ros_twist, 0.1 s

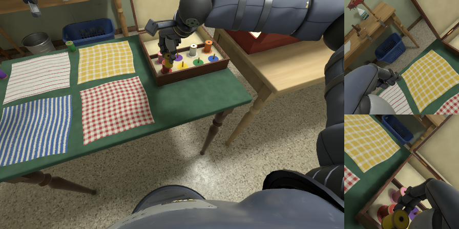R 580 -100 937, 0 0 -100, 96 29 0, 24, tips 15 28 124, 23 67 125, 6 66 125, -10 42 56, -22 42 51. L 558 177 1151, 0 0 -100, -100 0 0, 96, tips 15 12 123, 21 -106 124, 4 -106 125, -13 -107 122, -28 -104 102. Base. Head -12 58. Camera 118 -14 1303, 52 -11 -85, -21 -98 0

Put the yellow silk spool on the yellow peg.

right_twist: {linear: {x: 0.110, y: -0.157, z: -0.005}, angular: {x: 0.00, y: 0.01, z: -0.30}}
right_gripper: {position: 0.009}
right_thumb: {thumb_x: 0.000, thumb_y: 0.000, thumb_z: 0.000}
right_index: {index_x: 0.000, index_y: 0.000, index_z: 0.000}
right_middle: {middle_x: 0.000, middle_y: 0.000, middle_z: 0.000}
right_ring: {ring_x: 0.000, ring_y: 0.000, ring_z: 0.000}
right_little: {little_x: 0.000, little_y: 0.000, little_z: 0.000}
left_twist: {linear: {x: 0.000, y: 0.000, z: 0.000}, angular: {x: 0.00, y: 0.00, z: 0.00}}
left_gripper: {position: 0.096}
left_thumb: {thumb_x: 0.000, thumb_y: 0.000, thumb_z: 0.000}
left_index: {index_x: 0.000, index_y: 0.000, index_z: 0.000}
left_middle: {middle_x: 0.000, middle_y: 0.000, middle_z: 0.000}
left_ring: {ring_x: 0.000, ring_y: 0.000, ring_z: 0.000}
left_little: {little_x: 0.000, little_y: 0.000, little_z: 0.000}
cmd_vel: {linear: {x: 0.000, y: 0.000}, angular: {z: 0.00}}
head: {pan: 0.00, tilt: 0.00}
